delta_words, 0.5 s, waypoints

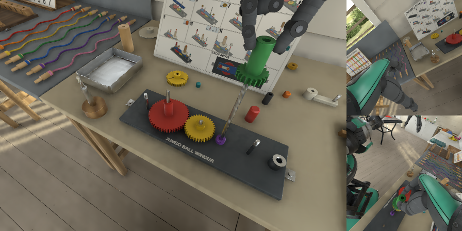R 109 98 191, -8 94 -34, -97 0 24, 9, tips 16 29 125, 16 61 126, 6 44 68, -10 41 60, -22 41 55. L -448 49 204, 9 100 -4, -44 1 -90, 96, tips 15 12 123, 21 -106 124, 4 -106 125, -13 -107 122, -28 -104 102. Base. Head 0 34. Camera 354, 0 79 61, 100 0 0

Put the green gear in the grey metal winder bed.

R down 10 away 1 tipleft 1 close 9t501506499i501494498m500500500r500500500l501499500 L right 0 B500500500
